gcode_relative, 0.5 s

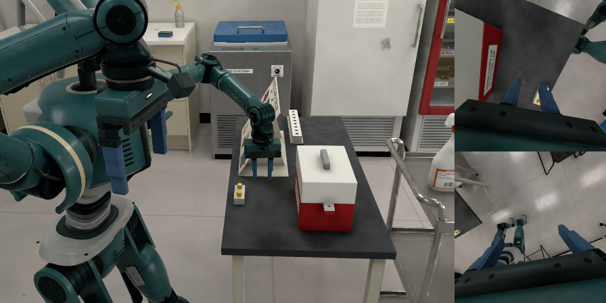R 345 -335 571, 0 0 -100, 0 -100 0, 110. L 350 370 156, 1 1 -100, -94 -33 -1, 36. Base. Camera 645 -828 880, -29 84 -46, 95 31 -2

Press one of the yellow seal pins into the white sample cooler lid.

T2 G91 G1 X-75.1 Y51.9 Z-60.2 A0.3 B0.0 C-5.0 S35.6
